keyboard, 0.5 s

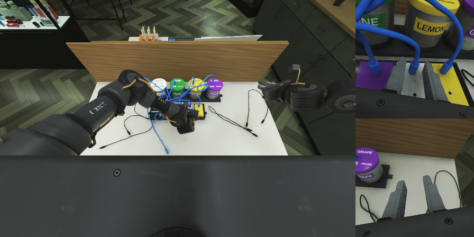R 419 439 403, 0 60 80, 95 -25 19, 28. L 79 640 420, 19 44 88, 98 0 -21, 28. Base. Head 0 63. Camera 707, 0 89 46, 100 0 0

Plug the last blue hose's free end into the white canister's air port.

L> a11 r22 s28 k1 e1 l1
